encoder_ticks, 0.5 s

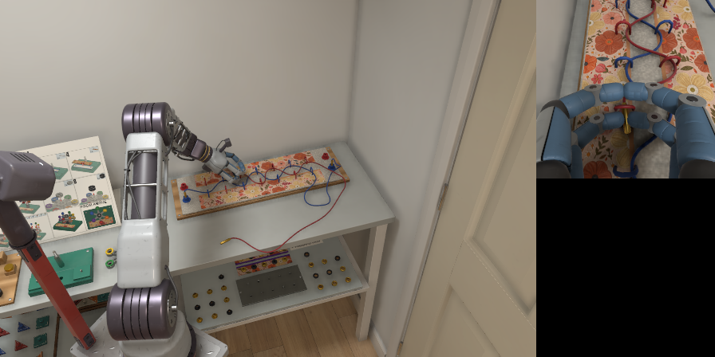R joints -32 51 88 116 -50 33, 956 206 36, 50 -50 -70, -70 -72 1, 0, tips 18 -8 130, 18 5 130, -18 9 131, -18 -10 131. Torso joints 376. Camera -12 -548 1082, 62 41 -66, 51 -86 -5
1686,2628,3053,3366,1476,2426,0,18,-8,130,18,5,130,-18,9,131,-18,-10,131,376

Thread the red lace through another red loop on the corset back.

1665,2616,3060,3380,1461,2429,0,18,-7,130,18,2,129,-18,4,129,-18,-5,129,376
